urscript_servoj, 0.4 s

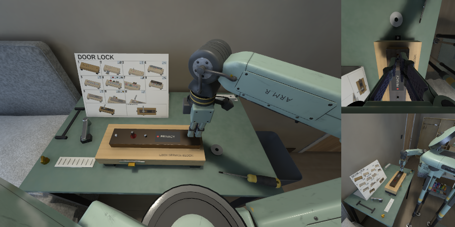R joints 65 109 -62 137 -57 94 147, 503 52 155, 0 0 -100, -94 -35 0, 8. Torso joints 606. Base. Head 22 48. Camera 229 29 534, 62 25 -74, 37 -93 0
servoj([1.1305, 1.9015, -1.0851, 2.3839, -0.9973, 1.6418, 2.5651])
rq_move(238)
set_torso([0.606])
set_base([0.000, 0.000, 0.0000])
set_head([0.3834, 0.8390])

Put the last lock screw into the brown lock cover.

servoj([1.1317, 1.8934, -1.0940, 2.3848, -1.0043, 1.6342, 2.5612])
rq_move(255)
set_base([0.000, 0.000, 0.0001])
set_head([0.3804, 0.8379])
